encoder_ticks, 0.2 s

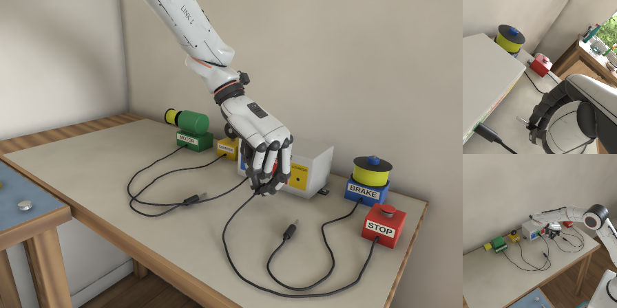R joints 4 40 85 -63 83 97, 655 -181 57, -1 0 -100, -29 -96 0, 6, tips 20 51 176, 34 79 178, 9 79 178, -15 61 80, -31 59 72. Torso joints 534. Base. Camera 28 -303 384, 88 27 -38, 31 -95 3
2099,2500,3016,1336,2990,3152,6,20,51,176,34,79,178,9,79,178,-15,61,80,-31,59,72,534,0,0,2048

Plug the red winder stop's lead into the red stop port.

2101,2550,2926,1335,3035,3121,0,26,86,161,30,63,171,8,61,169,-15,62,79,-30,59,73,534,0,0,2048
